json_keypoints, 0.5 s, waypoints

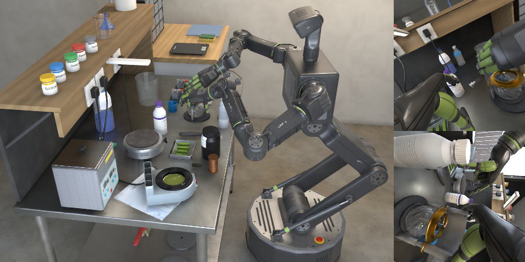R 520 -138 950, 70 -38 -61, 48 88 -1, 96, tips 16 -20 119, 21 113 119, 4 109 125, -12 103 123, -28 104 103. L 522 26 937, 20 -32 -93, -92 26 -28, 96, tips 15 12 123, 23 -105 124, 6 -107 125, -10 -41 66, -21 -39 60. Base. Camera 528 1748 1873, -1 -85 -52, -100 2 -2
{"right": {"points": [436.2, -91.9, 1023.2, 492.1, -188.7, 950.5, 547.3, -86.7, 949.8], "thumb": [15.9, -20.1, 119.3], "index": [21.4, 113.2, 119.4], "middle": [4.2, 109.1, 124.7], "ring": [-11.8, 102.6, 122.9], "little": [-27.8, 103.7, 102.6]}, "left": {"points": [498.4, 64.1, 1047.9, 468.3, 40.8, 920.1, 575.5, 11.0, 953.0], "thumb": [14.9, 12.0, 122.7], "index": [23.3, -105.4, 124.3], "middle": [6.1, -106.5, 125.3], "ring": [-10.1, -40.6, 66.0], "little": [-21.1, -39.3, 59.7]}, "base": [0.0, 0.0, 0.000]}

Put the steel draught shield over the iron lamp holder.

{"right": {"points": [435.8, -91.5, 1011.5, 491.6, -188.3, 939.0, 547.1, -86.5, 938.4], "thumb": [11.0, -5.1, 122.4], "index": [20.4, 96.2, 124.4], "middle": [4.2, 93.1, 126.7], "ring": [-10.8, 100.6, 122.9], "little": [-27.8, 103.7, 102.7]}, "left": {"points": [498.2, 64.2, 1047.9, 468.2, 41.0, 920.2, 575.4, 11.1, 953.1], "thumb": [15.1, 12.8, 122.9], "index": [23.3, -105.7, 124.8], "middle": [6.4, -106.4, 125.7], "ring": [-9.9, -40.3, 65.3], "little": [-20.8, -39.3, 59.8]}}
